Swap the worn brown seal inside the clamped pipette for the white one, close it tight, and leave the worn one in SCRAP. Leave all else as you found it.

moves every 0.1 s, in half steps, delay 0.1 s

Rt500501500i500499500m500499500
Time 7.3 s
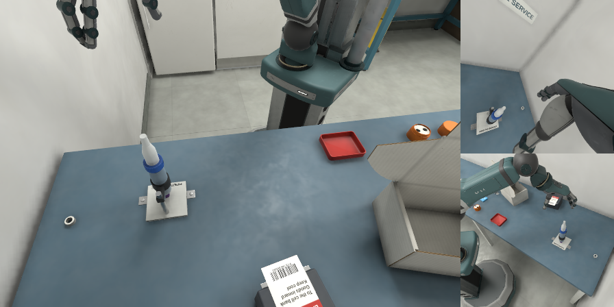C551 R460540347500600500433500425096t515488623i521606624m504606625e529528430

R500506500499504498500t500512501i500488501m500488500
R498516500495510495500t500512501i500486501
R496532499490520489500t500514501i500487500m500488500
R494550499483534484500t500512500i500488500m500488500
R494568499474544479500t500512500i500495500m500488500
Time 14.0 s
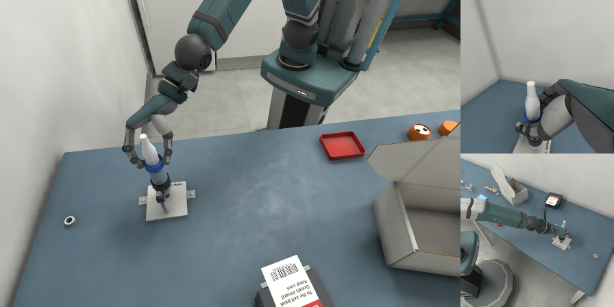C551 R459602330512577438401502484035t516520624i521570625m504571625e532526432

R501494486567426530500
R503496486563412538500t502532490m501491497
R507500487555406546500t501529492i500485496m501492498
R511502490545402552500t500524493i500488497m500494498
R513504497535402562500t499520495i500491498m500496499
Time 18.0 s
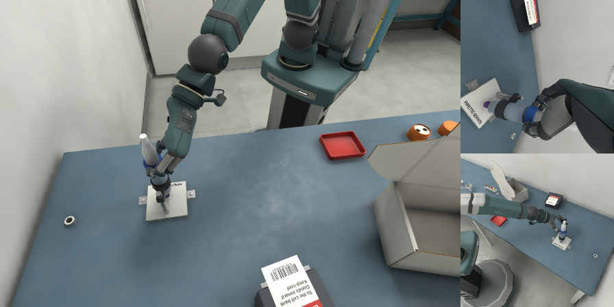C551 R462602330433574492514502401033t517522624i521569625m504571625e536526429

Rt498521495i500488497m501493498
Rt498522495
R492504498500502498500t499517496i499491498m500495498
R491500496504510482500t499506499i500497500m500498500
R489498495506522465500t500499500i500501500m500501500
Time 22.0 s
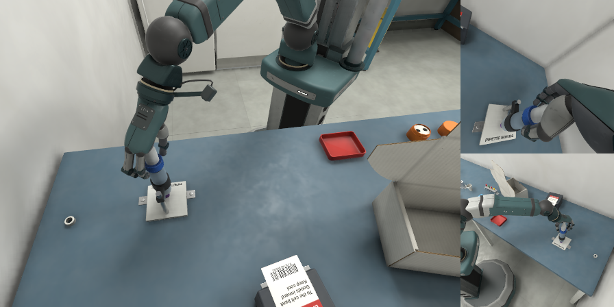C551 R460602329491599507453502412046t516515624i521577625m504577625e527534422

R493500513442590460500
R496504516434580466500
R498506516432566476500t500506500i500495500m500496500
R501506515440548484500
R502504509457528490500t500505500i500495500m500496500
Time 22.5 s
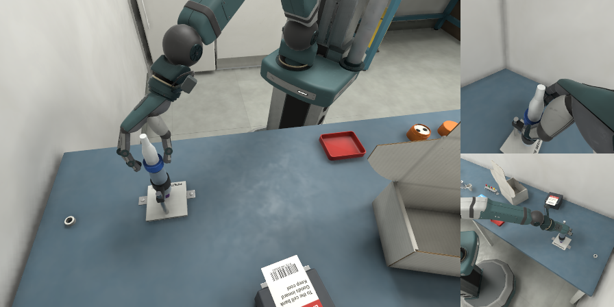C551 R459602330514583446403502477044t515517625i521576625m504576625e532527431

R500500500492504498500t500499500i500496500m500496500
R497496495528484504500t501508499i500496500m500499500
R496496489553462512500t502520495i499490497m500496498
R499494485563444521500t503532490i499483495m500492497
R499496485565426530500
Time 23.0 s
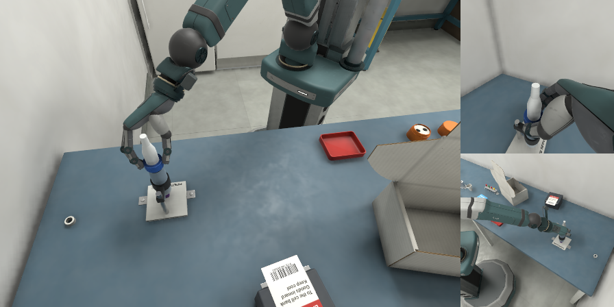C551 R459601330515584448403502476034t515521624i521570625m504571625e532527430

R501496486563414538500i500483495m500492498
R507498487555406546500t501528492i500484496
R511502490545402552500t500525493i500487497m501494499
R512504495535404560500t499521495i499490498m501496499
R513508499525408568500t499516496i499493498m500498499
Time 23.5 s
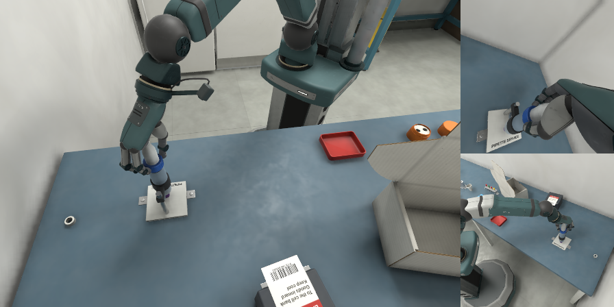C551 R460601329495600505448502415032t516522624i522569625m504570625e528534422

R514510503514418571500t499512497i499495499m500499499
R511512505508432572500t498510498i500497500
R507512506502450562500t498511498i500495500
R503510503498470545500t499510498i500495499
R498504500500494510500t500503500i500498500m500499500
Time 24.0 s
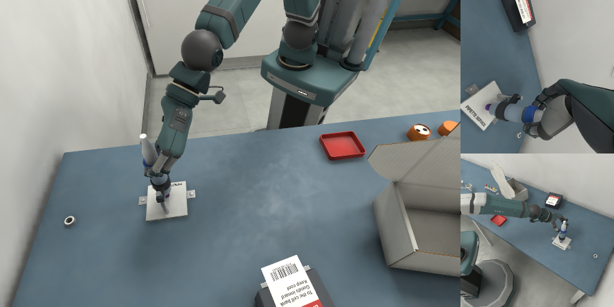C551 R461602329439579497508502400034t516521624i521570625m504571625e535527429

R495500497504516474500t500499500i500501500m500501500
R489496493502538447500t500497500i500503500m500503500
R485494492499556434500t501496500i500504500m500505500
R485494494490572430500
R486494497481586432500
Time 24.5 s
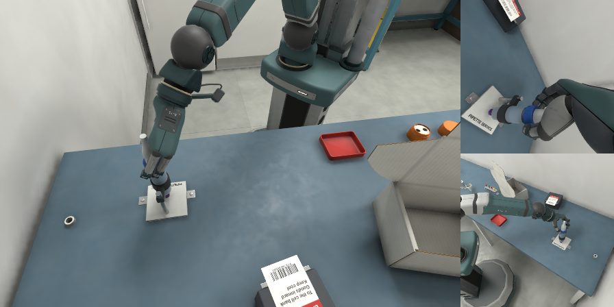C551 R461602329457590506491502400040t515518624i521573625m504574625e532530425

R487496503470594437500t500499500
R488498505462596444500i500502500m500501500
R489498510452594452500t499500500
R490500514442590460500t499500500
R496504516434580468500i500501500
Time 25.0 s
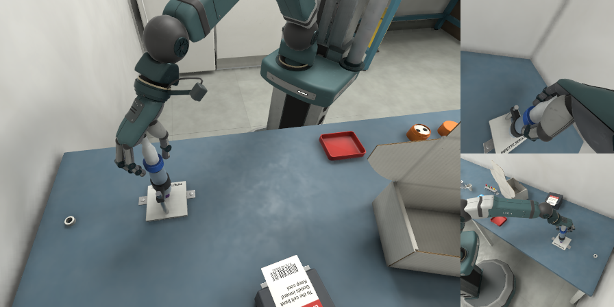C551 R460601329513598486420502440045t516516624i521576625m504577625e528532424

R498504516432566474500t500506500i500495500m500495500
R501504513442546484500i500495500
R502504511455530491500t500505500i500495500m500495500
R501504506474516496500i500499500m500501500
R498502501490506498500t501513497i499493498m500498499
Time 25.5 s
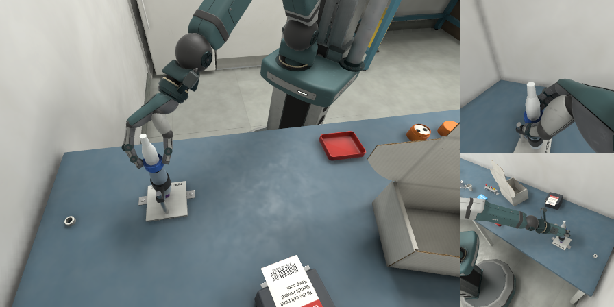C551 R459601330510571431401502489037t515520625i521572625m504572625e533526433

Rt502525493i499485496m500493498
Rt503533489i499481494m500490497
R498500500504498501500t503530490i499483495m500492498
R497498497518490502500t503531490i499482495m500491498
R496496493537478507500t502528492i500483496m501492498
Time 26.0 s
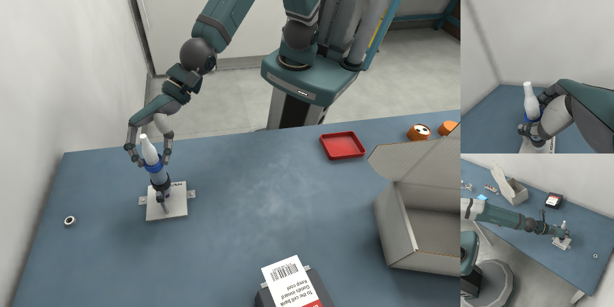C551 R460601330509569428400503491033t515522624i521570625m504571624e533526433

R496494489554460513500t502525493i500486497m501493498
R497494485565444520500t501521495i500489498m500495499
R500496484567426530500t501515496i499493498m500497499
R504498484563412538500t500511498i499496499m500498499
R507502487555406546500t500509499i500498500m500500499
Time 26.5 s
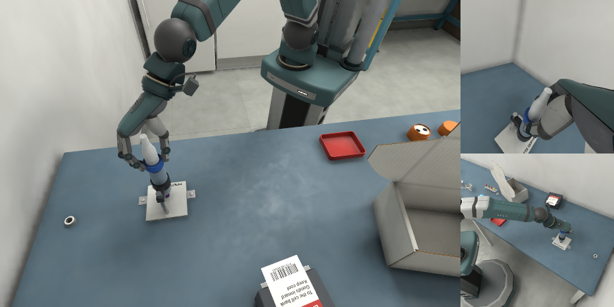C551 R460601329516595474412501452033t515521624i521569625m504570625e529531426

R511504490545402552500i500497500
R514504495535404560500t500516497i500494499m500498500
R515508499525406568500i500493498
R514510503516418572500
R511510505508432572500t499514497
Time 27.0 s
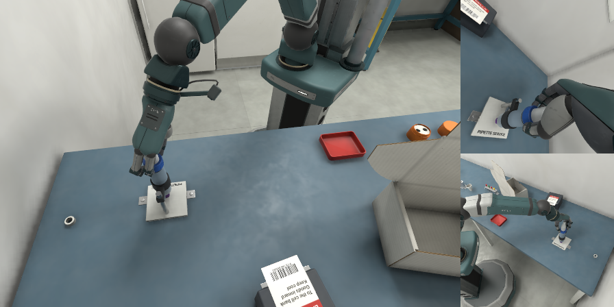C551 R460601329475597509471501404034t516521625i521569625m504570625e531531424

R507512504502450562500t499513497i499494499
R505510503498468545500t499510498i499495499m500498499
R500506500500492510500t500503500i500498500m500499500
R493500496504516474500t500499500i501501500m500501500
R487496493504538448500t501497500i501503500m500503500
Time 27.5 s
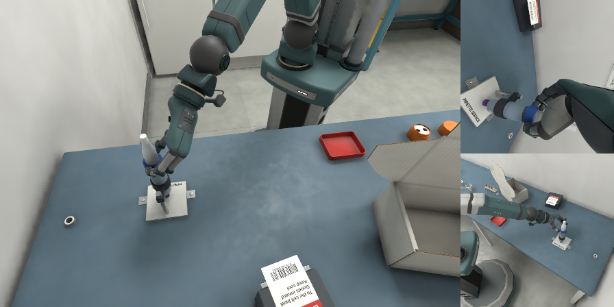C551 R461602330431572491515502401034t516521625i521570625m504571625e536526429

R487494493499556434500t501495500i500505500m500505500
R487494495490572430500t500496500i500506500m500505500
R486494497482586430500
R485496501472592438500t499500500
R486498505461596446500
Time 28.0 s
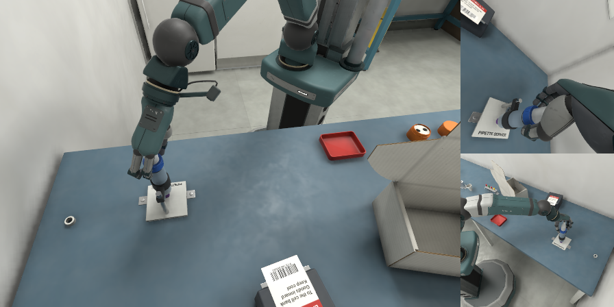C551 R460602329484598509461502408046t516516625i522577625m504577625e528533422

R489498512452596452500
R492500515442592458500i499500501
R497502514436580468500
R500504516434566476500t500506500i500495500m500495500
R501504515440546484500i500494500
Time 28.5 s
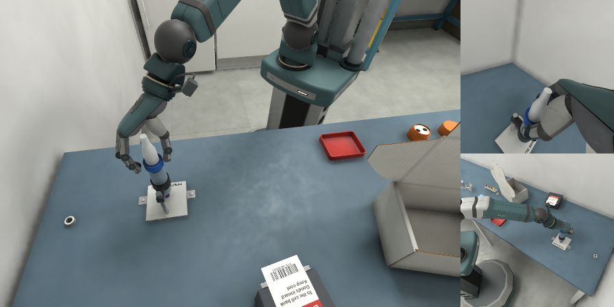C551 R459601329517592465408502461046t515516625i521578625m504577625e530529429

R500504508457528492500t500506500i500494500m500495500
R498502501492506498500t500503499i500498499m500499499
R497498495526484504500t501513497i500494498m500497499
R497496487553462512500t502523494i499488497m501494498
R497494485565444521500t503532490i499483495m501491497
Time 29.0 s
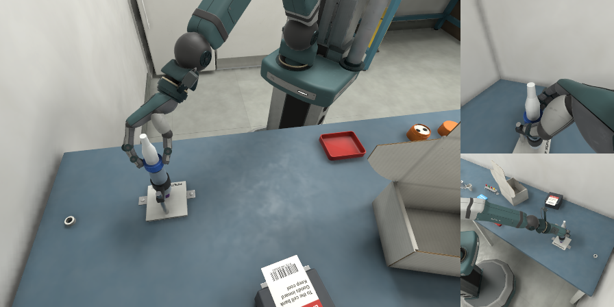C551 R459601330512577438401503484036t515520624i521571625m504571625e533526432

R499494485567426530500
R503496486563414538500i500484495m500491497
R507500487555406546500t502529491i500485496m500492498
R511502490545402552500t501526493i500487497m500494498
R514504495535404562500t500522494i499490498m500495498
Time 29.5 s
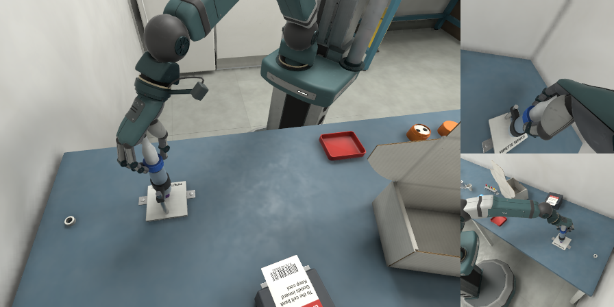C551 R460601329505600498433501426032t516522624i521569624m504569625e528533423

R513508499525408568500t499519496i499492499m500496499
R512510503516418572500t499516496i499494499m500497499
R509512504508432572500t498513497i500495499m500498499
R507512506502450562500t498512498i500496500
R503510503500468545500t498509498i500497499m500498499
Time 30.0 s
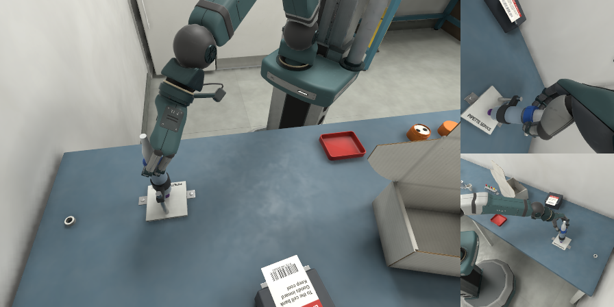C551 R461601329450586502498501400033t517522624i521569625m504570625e534528427

R498506500502492511500t499503500i500498500m500499500
R493500494504516476500t500499500i499500500m500501500
R487498493502538447500t500497500i500502500m500502500
R485496492499556434500t501495500i500504500m500505500
R485494494490572428500t500496500i500506500m500505500
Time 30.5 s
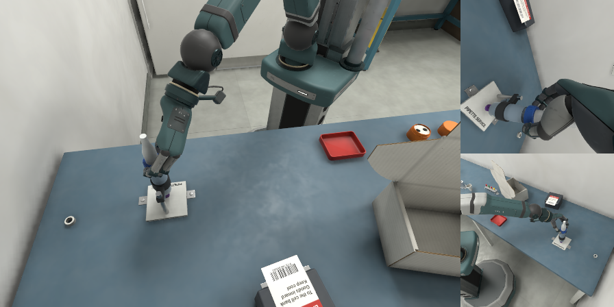C551 R461602329445584500502501400037t516519624i521571625m504572625e534528427

R486492497482586430500
R485494503472592438500t499499500
R486498505461596446500t499500500
R489498510450596451500
R494500515442590458500
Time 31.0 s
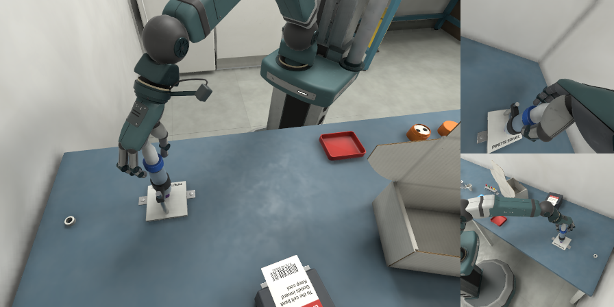C551 R460601329506600497431502427046t516516624i521577625m504577625e527534423

R498504516436580466500
R498506516434566476500t499506500i500496501m501495500
R499504512440546484500
R500504508457528492500i500495500m500495500
R500500502492506498500i500498500m500499500
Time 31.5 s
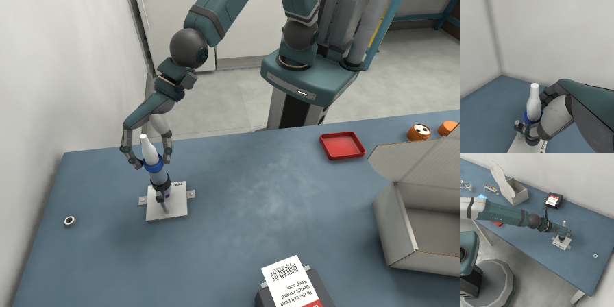C551 R459601330512577437401502484040t515519625i521574626m504573625e533526432

R497498495526484504500t502513497i500492498m500497499
R497496487551462512500t503526493i499485496m500493497
R497494485563444519500t503532489i499482494m500491496
R499494485567426530500t502530490i499484495m500492497
R503496486563412538500t502530491i500484496m501491498
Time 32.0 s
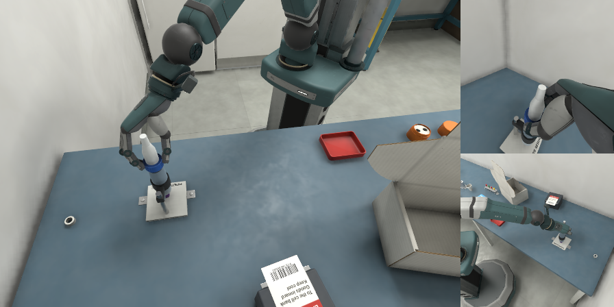C551 R460601329517590460406502466033t515522624i521569624m504570624e530529429

R507498487553406545500t502529491
R509500490543402551500t501525493i500487497m500493498
R512504495535402562500t500521495i499491498m500495498
R515506499525406568500t499516497i499494499m500497499
R514508503516418572500t498512498i499496500m500499500
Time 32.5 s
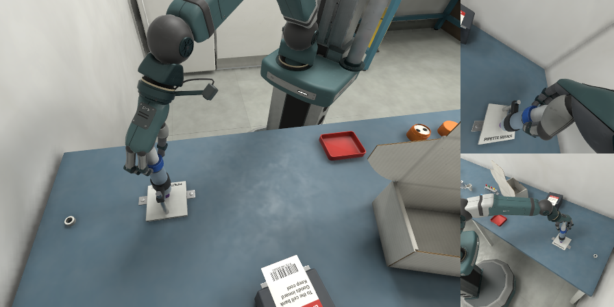C551 R460601329489599507455501411032t516522624i522568624m504569625e529533423

R511512505508432572500t498510498i500497500
R507512506500452562500t498508498i500498499
R505510503497468547500t498507499m501498499
R502506500498484526500t498508498i500496499
R500504500500494510500t499513497i499493499m501496498
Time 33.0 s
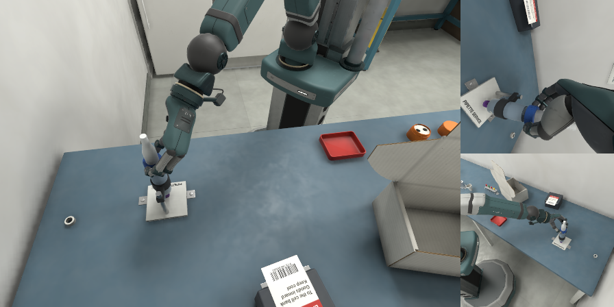C551 R461602330431571490516502401034t515521624i521570624m504571626e536526429

R498502500t500521495i499489498m500493497
Rt500523494i499487497m500492497
R497502497500502498500t500517496i500490498m500494498
R495500497504510482500t500506499i500497500m500498500
R493496494504522464500t500499500i500502500m500502500
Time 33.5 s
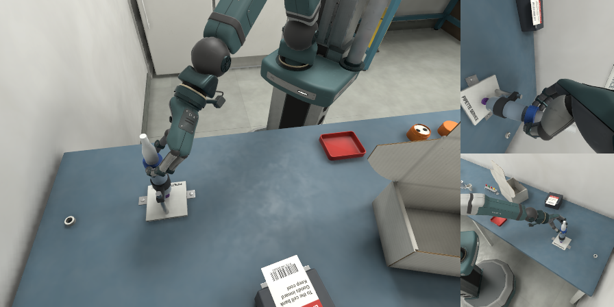C551 R461602330429570489517502401033t515522624i521569625m504570625e536526430

R489494493502538447500t500497500i500504500m500504500
R485494492499556434500t500496500i500505500m500505500
R485494494490574428500
R486494499482586430500
R485496503472592438500m500502500
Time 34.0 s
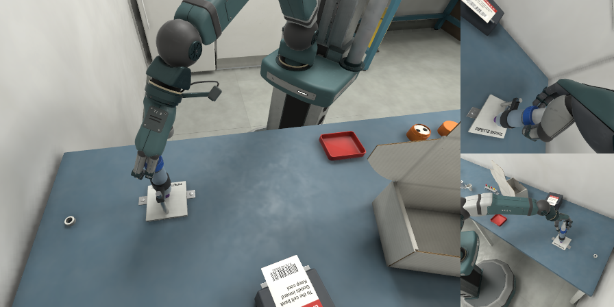C551 R460601329478597509469502405043t515517624i521575625m504576625e530532423

R486498505461596446500i500501500
R489498510449596453500i500502500
R492500515442590460500
R496502516436580466500
R499506514434566474500t500505500i500496501m500495500
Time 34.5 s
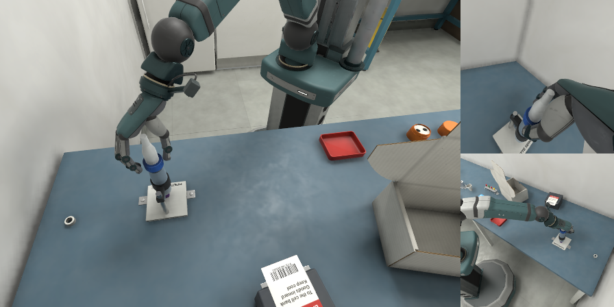C551 R459601329516592465408502461046t515516624i521577625m504577625e529530427

R501506515440548484500
R502504511457528492500t500505500i500496500m500495500
R500500502492504500500t500501500i500499500m500499500
R497496493526484504500t501508499i500495499m500498499
R497494487553462512500t502521495i499487497m500494498
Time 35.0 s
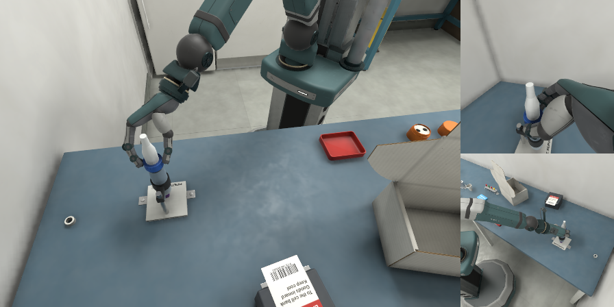C551 R459601330511575434401502486038t515519624i521572625m504572625e533526433

R497494485565444520500t503532490i499481494m500490497
R499496485567428530500
R503496486563414538500i499483495m501491497
R507498489555406546500t501528492i500485497m501492498
R510502492545402552500t500524493i500488497m501494498
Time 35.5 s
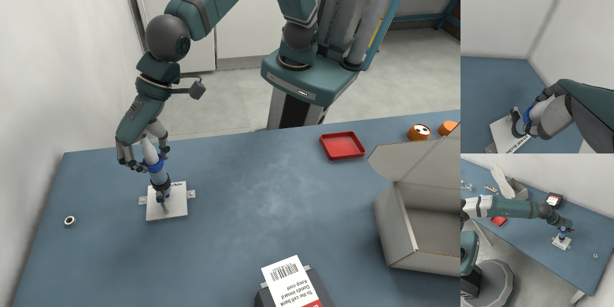C551 R460601329509599493427502432032t516522624i521568624m504569625e528532424

R513504497535404562500t499520495i500491498m500496498
R515508499525408568500t499514497i499494499m500497499
R514510503516418572500t498511498i499496499m500498499
R509512504508432572500t498509499i499497500
R507510506500452562500t498508499m500498500
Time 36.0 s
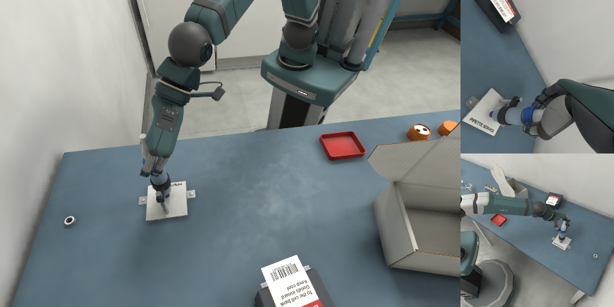C551 R461601329449586502499501400034t516521624i521569625m504570625e532530425

R503510505498470545500
R498504500500492510500t500503499i500498499m500499499
R495500497504516474500t500499500i500500499m500501500
R489496493502538447500t500497500i500503500m500503500
R487494493499556434500t500495500i500505500m500505500
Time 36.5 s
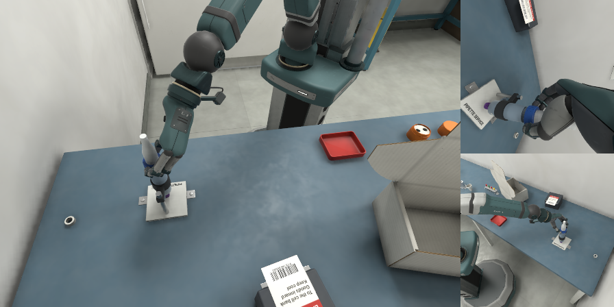C551 R461602329440580497507502400036t516520624i521571625m504571625e535527428

R485494494490572430500i500506501m500505500
R484494498481586432500
R485494503470594435500t500499500i500502500m500502500
R488498505462596444500t500501500
R489500510452594452500
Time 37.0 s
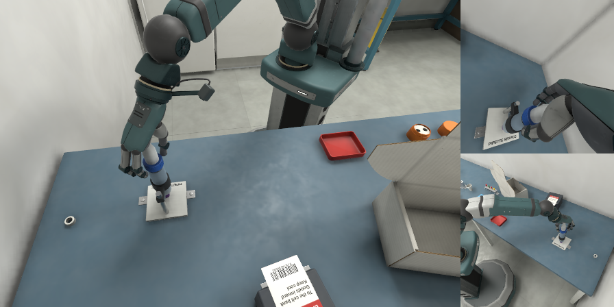C551 R460601329502600501438502422047t515515624i521577625m504577626e528534422

R493500513442590460500
R496502516436580468500
R498504516434566476500t500505500i500496500m500495500
R501506515440548484500
R502504509457530492500t499505500i500496500m500495500
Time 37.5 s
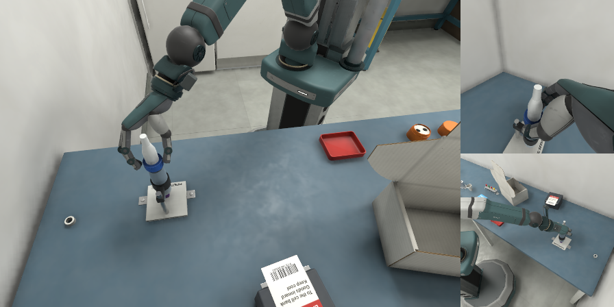C551 R459601330513580441402502481042t516518624i521575625m504575626e532527431

R500500500492506498500t499499500i500496500m500496500
R497498493526484504500t500507499m500498499
R496496489553462512500t502520495i500490498m500495498
R497494487565444520500t503532490i499483495m500492497
R499494485567426530500m500492497
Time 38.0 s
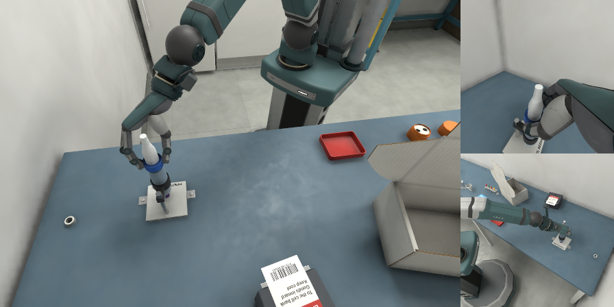C551 R460601330516587454404502471033t516521624i521570625m504571625e532527430

R503496486563412538500i499483495m500490497
R507498489553406545500t501528492i500485496m501491498
R510500492543404551500t499524493i500487497m501493498
R511504496533404561500t498521495i500490498m501495498
R513506499525408568500t497515497i499493499m500496499
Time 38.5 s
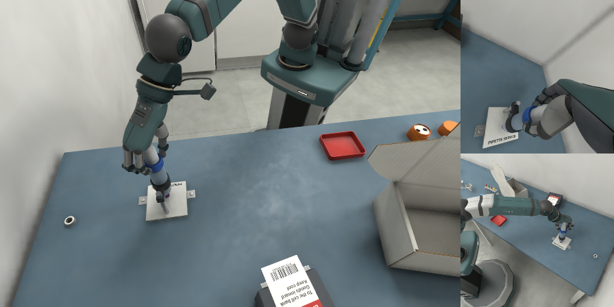C551 R460601329495600505447502415032t517522624i521569624m504569625e528534422

R512508503516418572500t497512498i499496500m500497499
R509512504508432572500t497509498i500497500m500498499
R507512506500450562500t496508498i500498499
R503510503498470545500t497505499i500499499m500499499
R498504500500494510500t499502500i500499500m500499500
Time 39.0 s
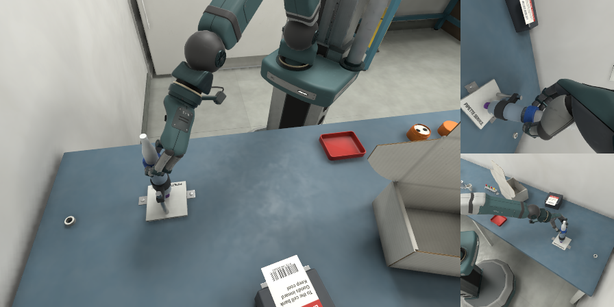C551 R462601330433574492514502401034t516521624i521570625m504571626e535527429

R493498496502516476500t501499500i500500501m500501500
R487496493502538447500t501497500i500502500m500503500
R485494492499556434500t501496500i500504500m500505500
R485494494490572430500t500495500i499507500m500506500
R486494499482586430500t499497500i500505500
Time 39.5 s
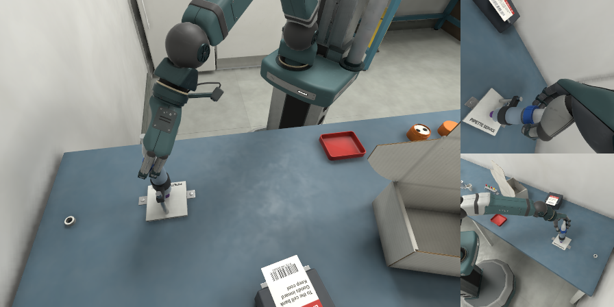C551 R460602329457590505491502400040t516518624i521573625m504574626e532530425

R487494503470594435500t499500500i500502500m500502500
R488498505461596446500
R489498510451594454500
R493502513442590458500
R497502514434580466500
